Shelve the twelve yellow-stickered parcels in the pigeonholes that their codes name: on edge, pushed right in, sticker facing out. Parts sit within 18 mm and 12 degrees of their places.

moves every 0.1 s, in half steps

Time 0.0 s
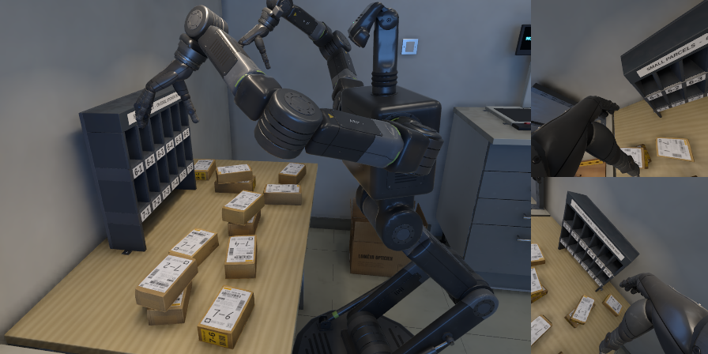C523 R488537579500600500400500491096t515488623i521606624m504606625r487607622l472604602e568526621 L444552460500600500600500509096t515512623i521394624m504394625r487393622l472396602e509542406

R502498498 L502498498
L502500498
R502500498e500498502 Le500498498
Re503494506 Le502494498
Re503490508 Le503490496
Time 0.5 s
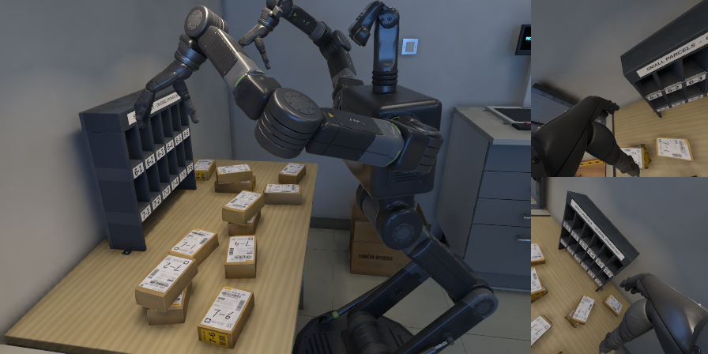C523 R488537579500600500400500491096t515488623i521606624m504606625r487607622l472604602e568526622 L444552460500600500600500509096t515512623i521394624m504394625r487393622l472396602e510542406

Re501488508 L502502498e505488493
Re501486510 Le505486493
Re504484512 Le505484491
Re504482512 Le505482491
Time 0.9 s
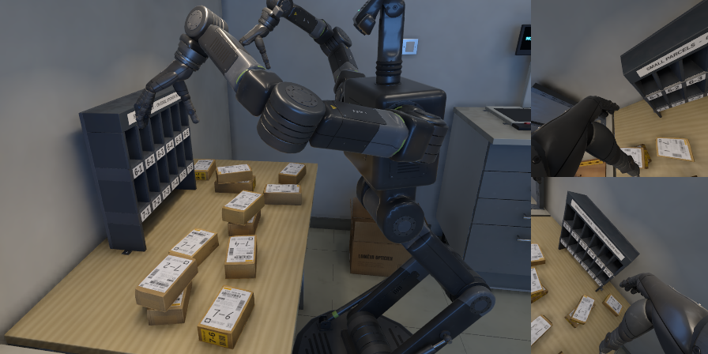C523 R488537579500600500400500491096t515488623i521606624m504606625r487607622l472604602e569523624 L444552460500600500600500509096t515512623i521394624m504394625r487393622l472396602e511539405

Re502484512 Le507480491
Re502484512 Le505480491
Re500484512 Le505482491
Re500484512 Le505480491
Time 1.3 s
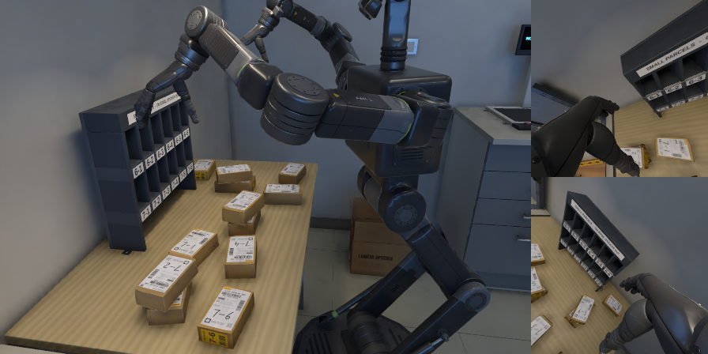C523 R488537579500600500400500491096t515488623i521606624m504606625r487607622l472604602e570519626 L444552460500600500600500509096t515512623i521394624m504394625r487393622l472396602e512535403

Re498486512 L501498496e505478491
Re498488512 Le505478491
Re497490510 Le503480494
R502496498e497494508 Le503484496
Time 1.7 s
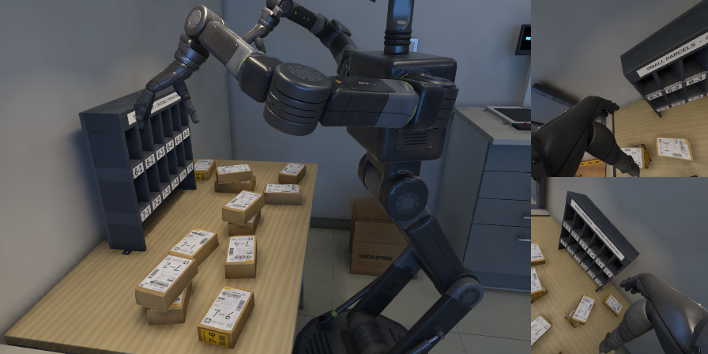C523 R488537579500600500400500491096t515488623i521606624m504606625r487607622l472604602e569516629 L444552460500600500600500509096t515512623i521394624m504394625r487393622l472396602e513530401

Re497496506 L502498498e501486496
Re497498504 Le502488498
Re497498504 Le500490498
hold
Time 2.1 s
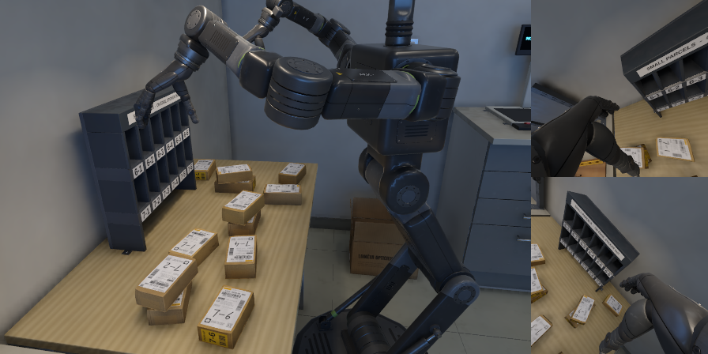C523 R488537579500600500400500491096t515488623i521606624m504606625r487607622l472604602e568516630 L444553460500600500600500509096t515512623i521394624m504394625r487393622l472396602e513528400

hold
L502498498
hold
hold
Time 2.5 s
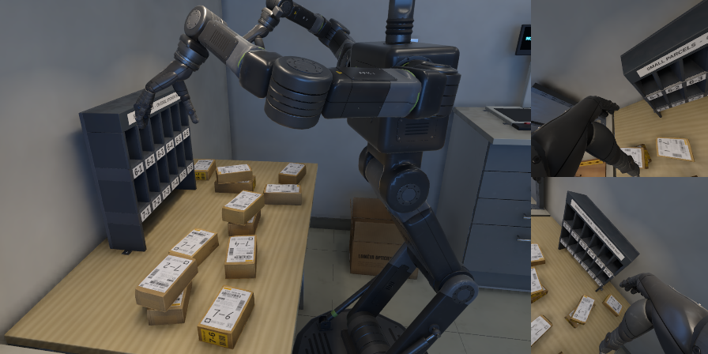C523 R488537579500600500400500491096t515488623i521606624m504606625r487607622l472604602e568516630 L443552460500600500600500509096t515512623i521394624m504394625r487393622l472396602e513527400

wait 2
Rr500499500
Ri501500500m501500500r500480501l501492504
Ri502500500m502500500r501448487l503463506
Ri502500500r502438457l507439486
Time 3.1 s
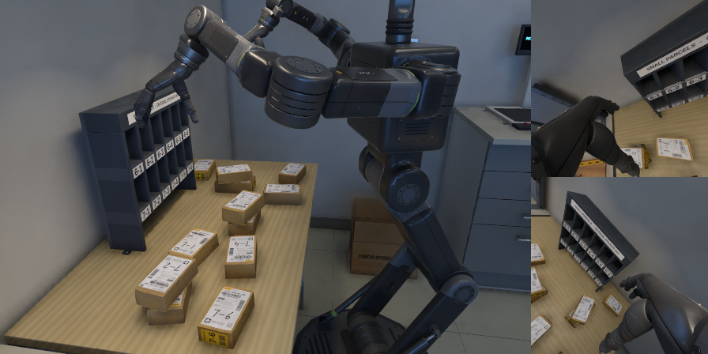C523 R488537579500600500400500491096t515488623i522605624m505606625r488580621l473590608e568516630 L443552460500600500600500509096t515512623i521394624m504394625r487393622l472396602e513527401

Rr502460447l506448460
Rl504475456
Rr501499488l501497471
Rr500500498l500500492
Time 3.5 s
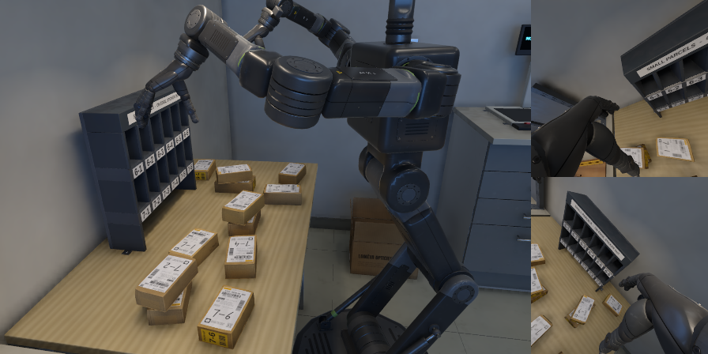C523 R488537579500600500400500491096t515488623i523606624m506606625r490540569l479539564e568516630 L443552460500600500600500509096t515512623i521394624m504394625r487393622l472396602e513527401

Rr500500498l500500498
R501498496498500500500r500501497l500500498
R501500490494502499500r500500498l500500498
R500504484490504499500r500500499l500500499
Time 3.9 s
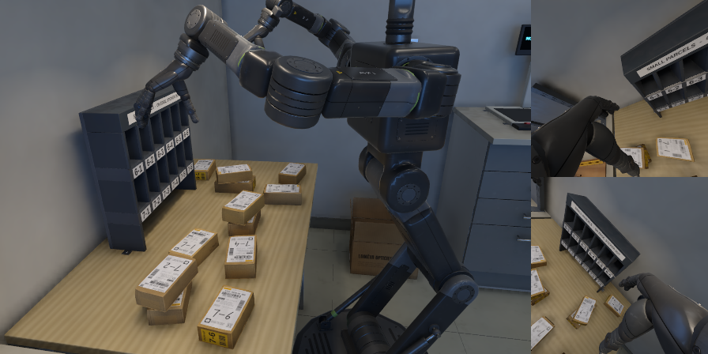C523 R488538578501600497400500492096t515488623i523606624m506606625r490540567l478539560e568516630 L443552460500600500600500509096t515512623i521394624m504394625r487393622l472396602e513527401

R501508476484506498500r500500499
R500512468475508495500
R499514462469510494500
R498516456462512491500
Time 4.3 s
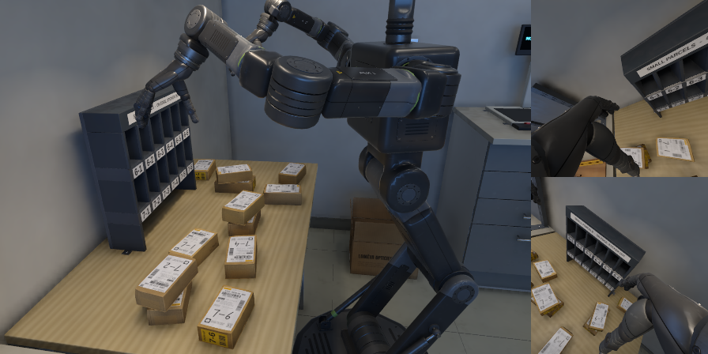C523 R487540571503598478400503498096t515488623i523606624m506606625r490540566l478538560e567518630 L443552460500600500600500509096t515512623i521394624m504394625r487393622l472396602e513527401

R497516448456514490500
R498514442450518484500
R500512437443520481500
R502510435438522476500
